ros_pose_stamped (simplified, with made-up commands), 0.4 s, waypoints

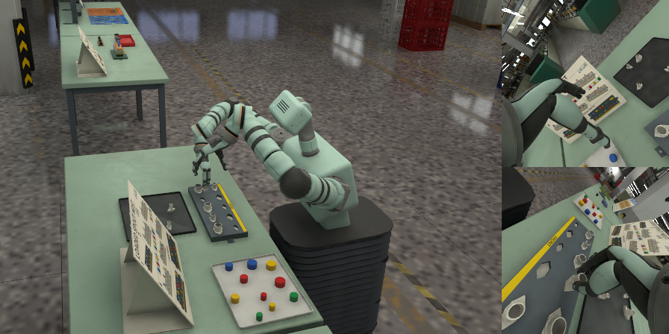R 459 -178 93, 1 1 -100, 17 98 1, 13, tips 13 25 104, 18 49 105, 4 50 106. L 522 121 302, 0 0 -100, -100 0 0, 81, tips 13 10 103, 18 -89 104, 3 -90 105. Base. Camera 909 1563 1056, -31 -84 -44, -95 32 4
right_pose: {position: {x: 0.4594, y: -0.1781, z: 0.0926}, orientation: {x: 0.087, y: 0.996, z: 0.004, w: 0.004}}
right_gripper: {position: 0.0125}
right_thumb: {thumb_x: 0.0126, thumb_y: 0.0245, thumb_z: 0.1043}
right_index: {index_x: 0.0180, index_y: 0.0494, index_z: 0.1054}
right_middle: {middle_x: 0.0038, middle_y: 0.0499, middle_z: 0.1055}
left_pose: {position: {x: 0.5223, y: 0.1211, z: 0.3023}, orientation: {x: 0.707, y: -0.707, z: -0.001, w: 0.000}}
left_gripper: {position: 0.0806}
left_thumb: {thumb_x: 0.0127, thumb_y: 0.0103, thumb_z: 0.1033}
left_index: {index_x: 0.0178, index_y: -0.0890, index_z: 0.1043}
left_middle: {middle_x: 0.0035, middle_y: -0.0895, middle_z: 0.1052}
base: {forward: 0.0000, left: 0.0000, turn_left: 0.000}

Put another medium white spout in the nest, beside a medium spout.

right_pose: {position: {x: 0.4076, y: -0.1699, z: 0.0671}, orientation: {x: -0.108, y: 0.994, z: 0.003, w: -0.003}}
right_gripper: {position: 0.0000}
right_thumb: {thumb_x: 0.0135, thumb_y: 0.0313, thumb_z: 0.1033}
right_index: {index_x: 0.0175, index_y: 0.0438, index_z: 0.1035}
right_middle: {middle_x: 0.0039, middle_y: 0.0482, middle_z: 0.1050}
left_pose: {position: {x: 0.5228, y: 0.1218, z: 0.3020}, orientation: {x: 0.707, y: -0.707, z: -0.001, w: 0.000}}
base: {forward: 0.0005, left: -0.0008, turn_left: 0.000}
